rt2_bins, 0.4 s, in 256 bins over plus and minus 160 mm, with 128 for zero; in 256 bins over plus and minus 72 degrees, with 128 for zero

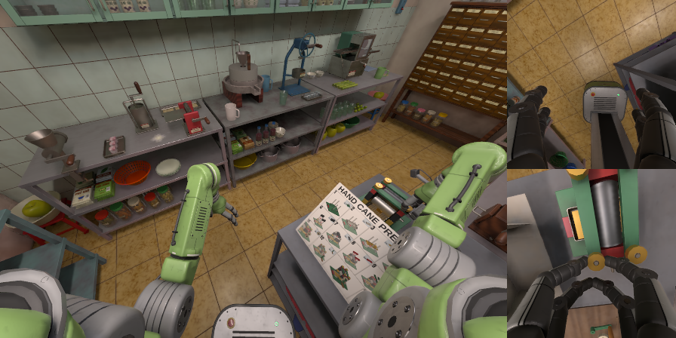R 425 -558 172, 0 0 -100, 32 -95 0, 18, tips 18 -10 146, 18 24 146, -18 6 145, -18 -3 145. L 435 148 88, 0 0 -100, 0 -100 0, 126, tips 18 74 147, 18 -74 147, -18 -74 147, -18 74 147. Base. Camera 114 0 711, 69 1 -72, 1 -100 0

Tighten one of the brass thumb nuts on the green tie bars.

0 128 130 128 128 128 115 248 128 128 128 128 128 128 128 128 128 128 128 128 128 128 128 128 128 128 0 128 128 128 128 128 128 128 128 128 128 128 128 128 128 128
